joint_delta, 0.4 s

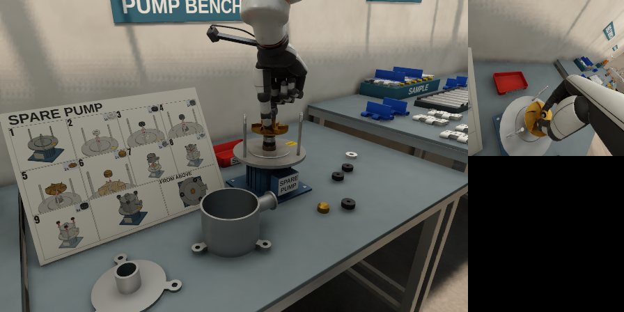R joints -22 26 97 -63 77 91, 639 91 196, -1 -1 -100, 35 -94 0, 9, tips 22 45 176, 22 88 178, 9 63 90, -14 58 81, -31 59 73. Torso joints 542. Base. Camera 215 708 426, 61 -68 -41, -75 -66 -1

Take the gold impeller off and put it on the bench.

R499458469495570423491t502522493i504476492m500500499r500502499l501500500 B500500500
